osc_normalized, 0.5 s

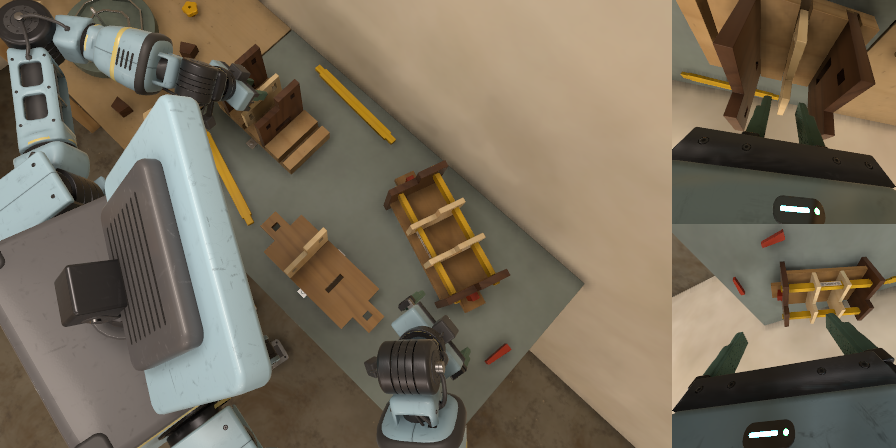R 448 -299 302, 49 -1 -87, -1 100 -2, 110. L 470 351 144, 54 9 -84, -16 99 0, 35. Base. Camera 289 -210 1137, 14 19 -97, 81 -59 0

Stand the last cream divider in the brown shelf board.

[0.000, 0.000, 0.000, 0.000, 0.000, 0.000, -1.00, 0.138, 0.036, -0.217, 0.010, 0.012, 0.013, 0.37, 0.000, 0.000, 0.000]
